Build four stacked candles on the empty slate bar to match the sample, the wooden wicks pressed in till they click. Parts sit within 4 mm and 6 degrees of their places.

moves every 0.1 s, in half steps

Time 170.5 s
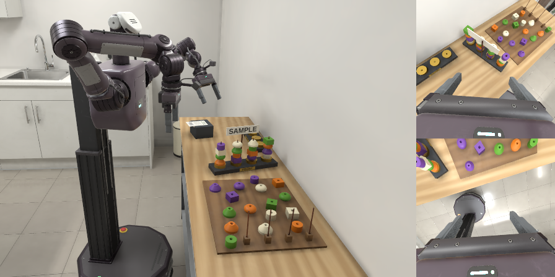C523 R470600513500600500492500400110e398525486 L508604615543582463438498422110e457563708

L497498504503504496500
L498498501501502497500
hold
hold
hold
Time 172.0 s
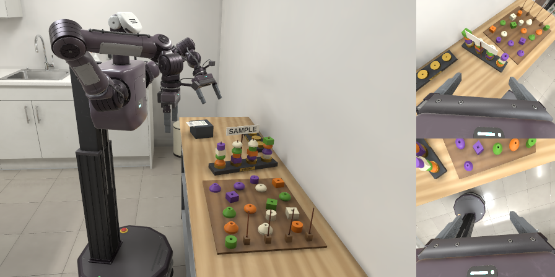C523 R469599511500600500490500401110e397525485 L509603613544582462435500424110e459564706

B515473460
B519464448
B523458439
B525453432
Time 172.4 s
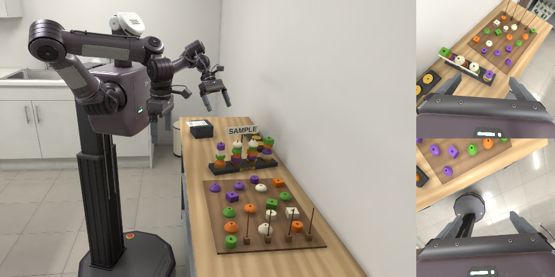C523 R463600484500600500475500403110e387526470 L517604579537582456424500435110e482563679

B526451428
B527450427
B526451428
B524453431
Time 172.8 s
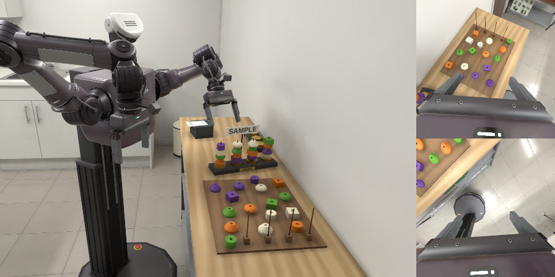C523 R446600448500600500454500411110e368526451 L520604528527582449411500454110e507564635

B522457438
B520464447
B516471457
B512480470
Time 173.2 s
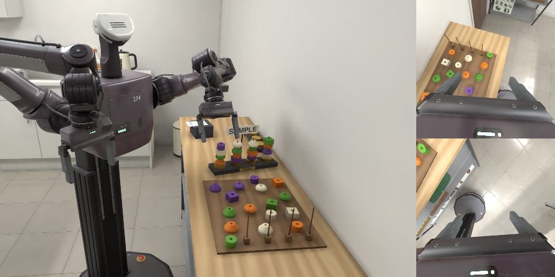C523 R427600423500600501440501420110e351526440 L513604490518582446405500469110e519563598

B507489484
hold
hold
hold
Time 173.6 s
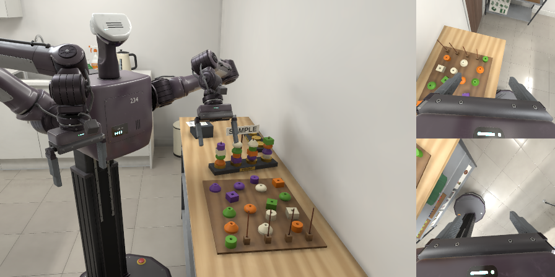C523 R424600421500600500438500422110e349525439 L512604485516582445404500472110e521564592

hold
hold
hold
hold
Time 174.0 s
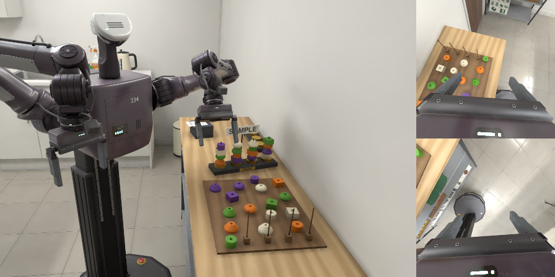C523 R424600420500600500438500422110e349525439 L512604484516582445404500472110e521564591

hold
hold
hold
L505514493500500500460
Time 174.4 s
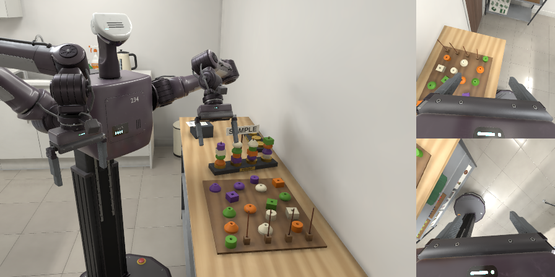C523 R424600420500600500438500422110e349525438 L512604485516582445404500472110e521564591

L513534482500498500460
L522558469500498500460
L528574459500496500500
L532584455500496500460
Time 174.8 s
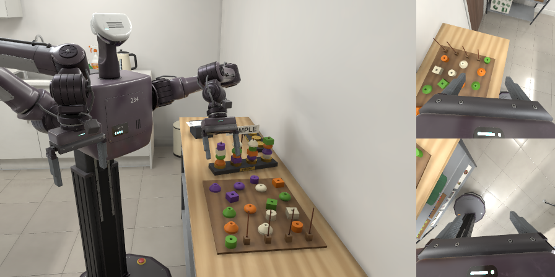C523 R424600420500600500438500422110e349525438 L517615478517582446405500470084e524567586

L534586454499496498460
L534586454497496499500e514528460
L532586455498496501500e513526461
L534586454499496498500
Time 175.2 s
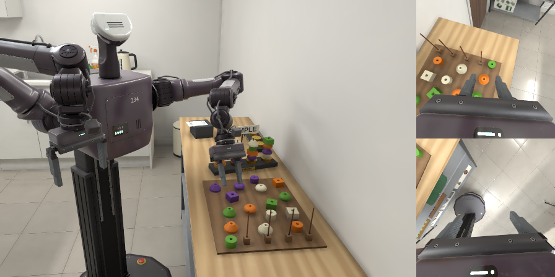C523 R424600420500600500438500422110e349525438 L525635467518582446406499467044e527573577

L534586454499496498500
L532580455498496501500
L529572461498496501500
L519550473499496498500
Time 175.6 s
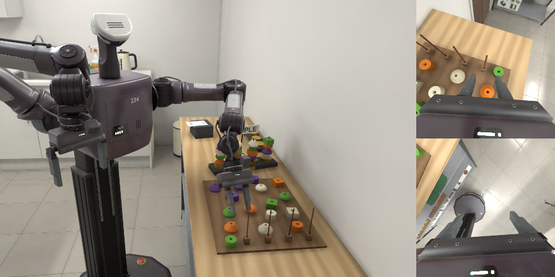C523 R424600420500600500438500422110e349526439 L532653457520582447407499465044e529581567

L511528487
L503512494
hold
L500500500
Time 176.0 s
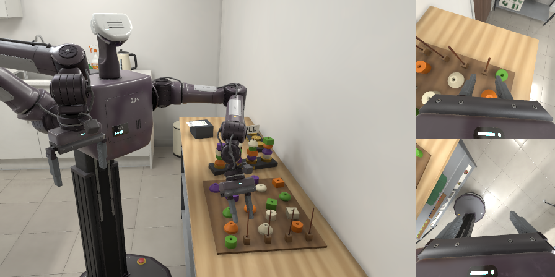C523 R424600420500600500438500422110e349526439 L533657455521582447407500464044e529583565

L500500500
hold
hold
hold
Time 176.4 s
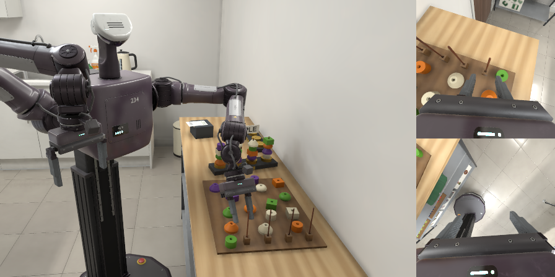C523 R424600420500600500438500422110e349526439 L534657455521582447407500464044e529583564

L502504492500500500482
L506512483
L509522472
L511524466
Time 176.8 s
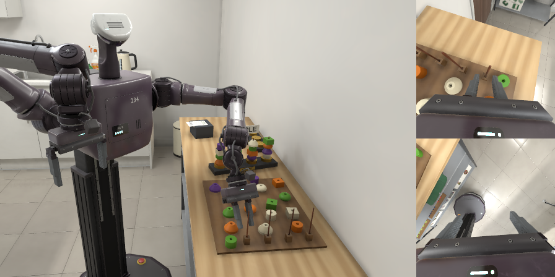C523 R424600420500600500438500422110e349526439 L535661450521582447407500464026e529585560

L509518475
L504508486
L502504495
hold
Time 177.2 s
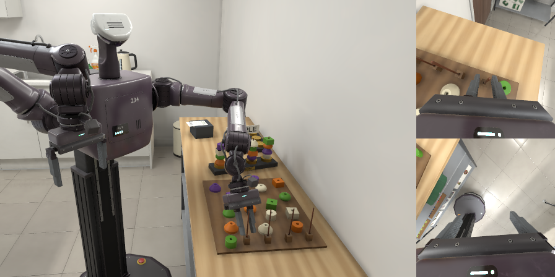C523 R424600420500600500438500422110e349526439 L537663446521582447407500464026e529586556

L500500500
L500500500
hold
hold
hold
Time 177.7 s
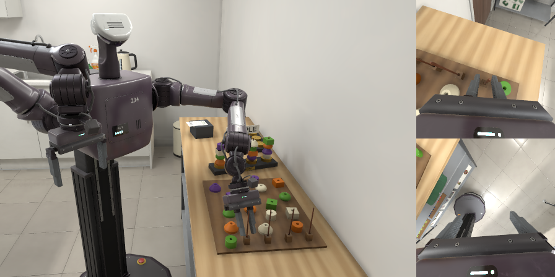C523 R424600420500600500438500422110e349526439 L537664446521582447407500464026e528586556

L499498503498500501474
hold
hold
hold
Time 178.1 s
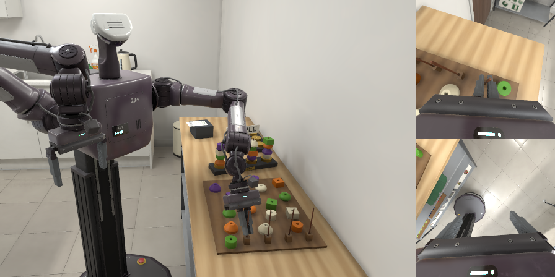C523 R424600420500600500438500422110e349526439 L537664446521582446407499463004e528586556

hold
hold
L498488501
L498470501
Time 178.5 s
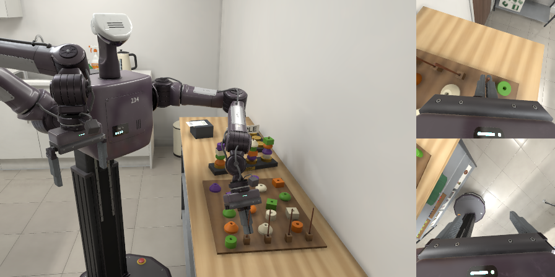C523 R424600420500600500438500422110e349526439 L537662446521582446407500464003e529586556

L499440503
L501412506e501456506
L509398516502496499500
L518398529502492499500
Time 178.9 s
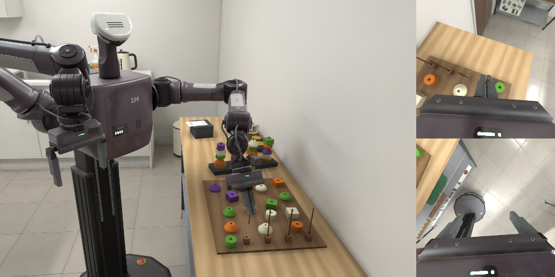C523 R424600420500600500438500422110e349525439 L538643448522582447408500462003e529578558

L533408546500488500500
L546422562500482500500
L555440575500480500500
L562454582500478500500
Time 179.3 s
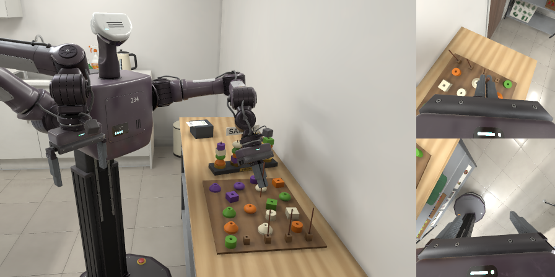C523 R424600420500600500438500422110e349525438 L549627462529582450414500450003e528572569

L565468588500476500500
L566480589500476500500
L568488590500474500500e486498553
L568494590500474500500e484496550
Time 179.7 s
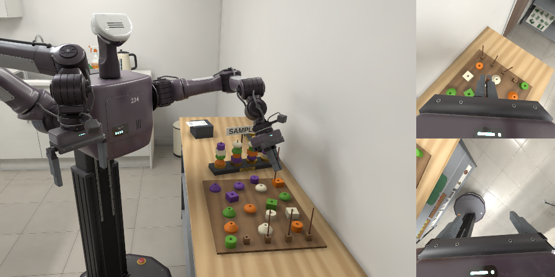C523 R424600420500600500438500422110e349526439 L564623481538582456425499434003e525571583

L563496593502474499500e485506547
L558496596502474499500e483510548
L554498601500474500500
L549498603500472500500
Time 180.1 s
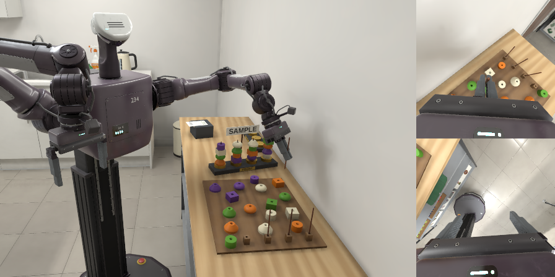C523 R424600420500600500438500422110e349525438 L578623503545582465439499421003e521573595

L541498606500472500500
L532496606500472500500
L525496610502470499500
L518496611502470499500
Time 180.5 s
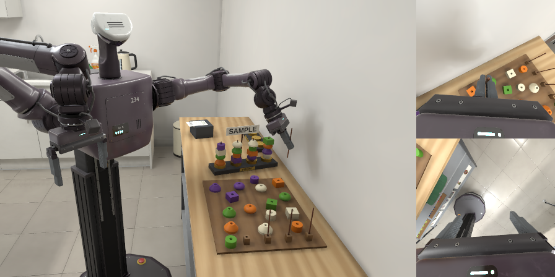C523 R424600421500600500438500422110e349525438 L585623527552582476458500409003e515576606

L508496612500472500500
L502496614500472500500
L494496613500470500500
L489498612502470499500
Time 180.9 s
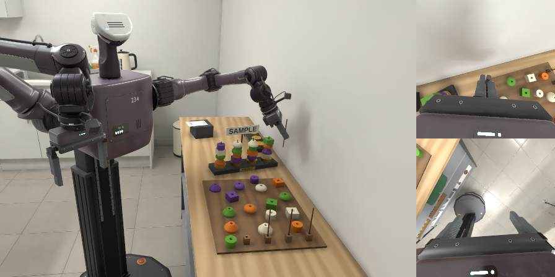C523 R424600421500600500438500422110e349525438 L585622552556582488479499402003e505580617

L486496611502472499500
L484496612501472502500e452522533
L482496611501472502500e457520533
L483496613500472500500e453506531
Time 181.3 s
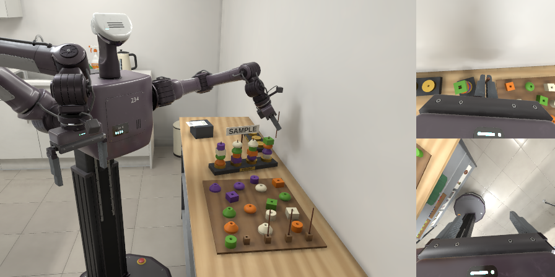C523 R424600421500600500438500422110e349525438 L583622577557582500500499400003e495584626

L483498613500472500500e449494531
L480498612500472500500e451488523
L482496611502470499500e453480522
L482496611502470499500e452470517
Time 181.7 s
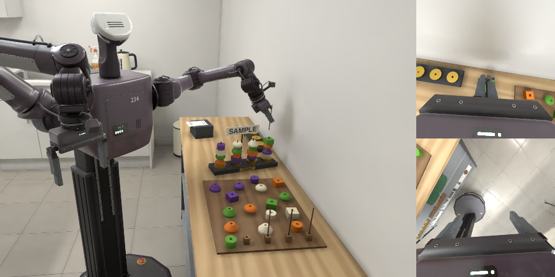C523 R424600421500600500438500422110e349525438 L579622602556582513523500403003e483582632

L482496611500472500500e450462517
L480496612500472500500e454456512
L480494612500472500500e456444506
L480494612502472499500e463438500
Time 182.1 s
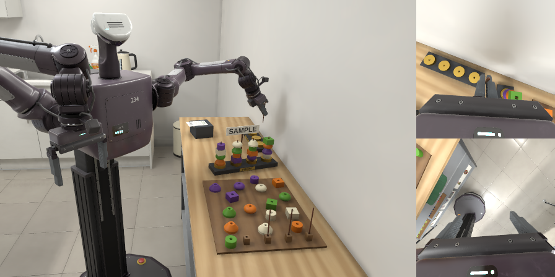C523 R424600421500600500438500422110e349525438 L576621627551582524543500410003e472572635

L482494611502472499500e471452498
L482494611500472500500
L480498612500472500500
L480500612502472499500
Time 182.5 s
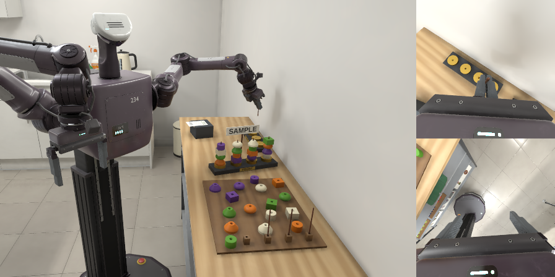C523 R424600421500600500438500422110e349525438 L572621652545582535561500421003e468565634

L479504610502472499500
L478512608500472500500
L479522606500472500500
L480536600502474499500e521516500
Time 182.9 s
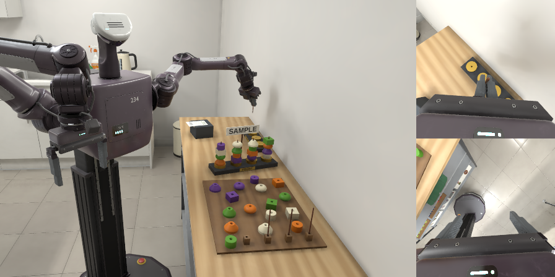C523 R424600421500600500438500422110e349525438 L568625676537582543577500436003e470564634

L483554589502478499500
L486572577500480500500
L488584557500486500500
L491588533502492499500
